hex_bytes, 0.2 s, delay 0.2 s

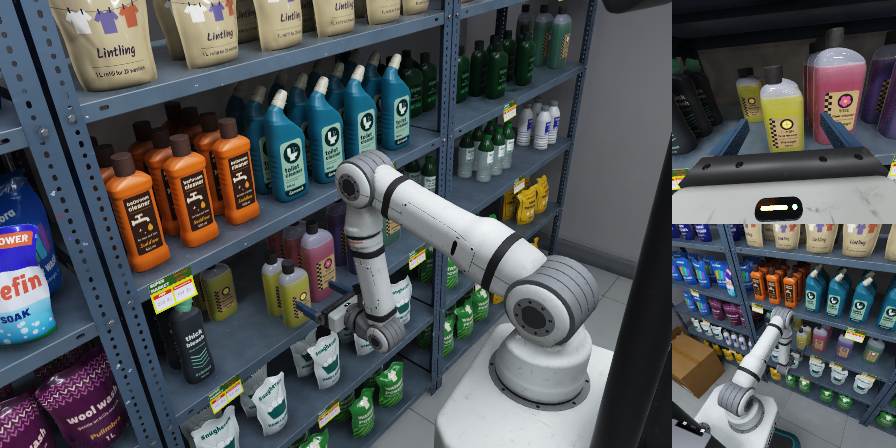R -98 799 1063, -72 1 70, 70 0 72, 103. Base. Camera 921, -3 49 87, 100 6 0

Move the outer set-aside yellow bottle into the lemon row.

7FE7E8901800800800105800800800
